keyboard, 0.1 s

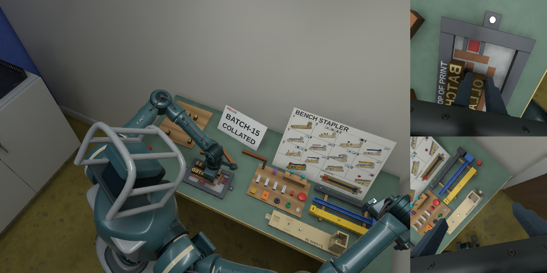R 512 819 274, 25 96 14, 48 1 -88, 110. L 44 1171 618, 1 100 0, -44 0 -90, 21. Base. Camera 1203, 1 81 59, 100 -1 0

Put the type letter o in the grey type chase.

L> z10
